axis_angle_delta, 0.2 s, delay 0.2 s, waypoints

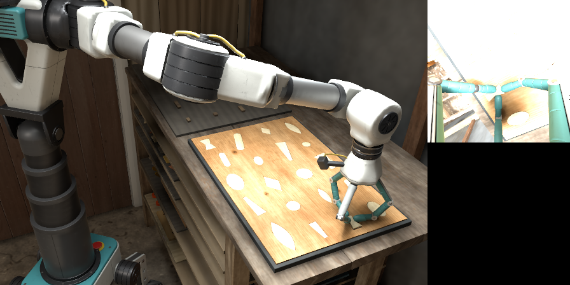R -40 -836 -2, -3 1 -100, 94 -34 -3, 12, tips 0 -12 166, 11 6 167, -12 6 167. Base. Camera -825 -747 716, 80 23 -56, 28 -96 0

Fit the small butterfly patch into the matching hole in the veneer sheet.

position: 0.0 0.0 0.1; gripper: 1.8; thumb: 0.0 -0.2 0.0; index: 0.3 0.2 0.0; middle: -0.2 0.1 0.0
base: 0.0 0.0 0.0
